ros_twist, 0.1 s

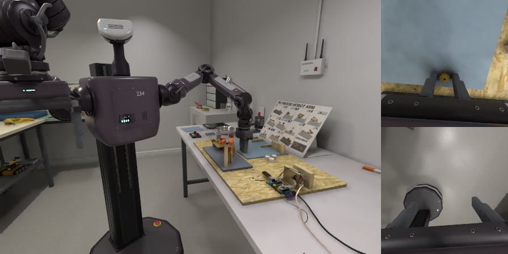R 425 -323 298, 0 0 -100, 0 -100 0, 110. L 312 550 31, 0 0 -100, 87 -49 0, 32. Base. Camera 847 -339 410, -72 66 -23, 68 73 -3

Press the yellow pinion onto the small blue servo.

right_twist: {linear: {x: 0.000, y: 0.000, z: 0.000}, angular: {x: 0.00, y: 0.00, z: 0.00}}
right_gripper: {position: 0.110}
left_twist: {linear: {x: 0.000, y: 0.000, z: 0.000}, angular: {x: 0.00, y: 0.00, z: 0.00}}
left_gripper: {position: 0.000}
cmd_vel: {linear: {x: 0.000, y: 0.000}, angular: {z: 0.00}}
